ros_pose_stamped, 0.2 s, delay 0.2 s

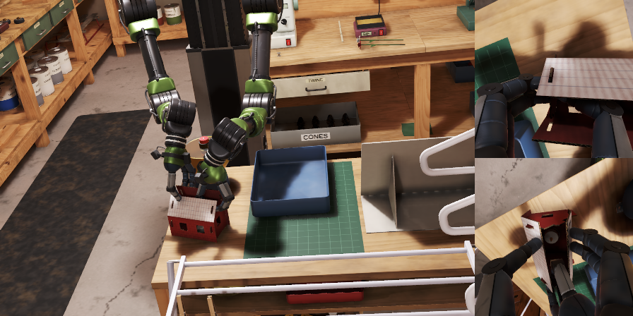R 656 26 124, 0 0 -100, -97 25 0, 38, tips 0 -26 145, 12 29 146, -12 30 146. L 697 128 79, 36 3 -93, -29 -95 -14, 0, tips 0 5 128, 12 -10 127, -12 -7 129. Base. Camera 2152 609 1078, -85 -23 -48, -19 97 -13
right_pose: {position: {x: 0.6563, y: 0.0265, z: 0.1242}, orientation: {x: -0.614, y: 0.790, z: -0.001, w: 0.000}}
right_gripper: {position: 0.0383}
right_thumb: {thumb_x: 0.0000, thumb_y: -0.0261, thumb_z: 0.1446}
right_index: {index_x: 0.0115, index_y: 0.0291, index_z: 0.1462}
right_middle: {middle_x: -0.0115, middle_y: 0.0296, middle_z: 0.1463}
left_pose: {position: {x: 0.6970, y: 0.1281, z: 0.0789}, orientation: {x: -0.970, y: 0.156, z: -0.179, w: 0.045}}
left_gripper: {position: 0.0000}
left_thumb: {thumb_x: 0.0000, thumb_y: 0.0055, thumb_z: 0.1283}
left_index: {index_x: 0.0115, index_y: -0.0104, index_z: 0.1273}
left_middle: {middle_x: -0.0115, middle_y: -0.0072, middle_z: 0.1294}
base: {forward: 0.0000, left: 0.0000, turn_left: 0.000}

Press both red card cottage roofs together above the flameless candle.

right_pose: {position: {x: 0.6534, y: 0.0280, z: 0.1214}, orientation: {x: -0.613, y: 0.790, z: -0.001, w: -0.001}}
right_gripper: {position: 0.0400}
right_thumb: {thumb_x: 0.0000, thumb_y: -0.0278, thumb_z: 0.1448}
right_index: {index_x: 0.0115, index_y: 0.0297, index_z: 0.1468}
right_middle: {middle_x: -0.0115, middle_y: 0.0281, middle_z: 0.1463}
left_pose: {position: {x: 0.6971, y: 0.1282, z: 0.0753}, orientation: {x: -0.970, y: 0.159, z: -0.180, w: 0.043}}
left_thumb: {thumb_x: 0.0000, thumb_y: 0.0007, thumb_z: 0.1265}
left_index: {index_x: 0.0115, index_y: -0.0069, index_z: 0.1259}
left_middle: {middle_x: -0.0115, middle_y: 0.0009, middle_z: 0.1254}
base: {forward: 0.0000, left: 0.0001, turn_left: 0.000}
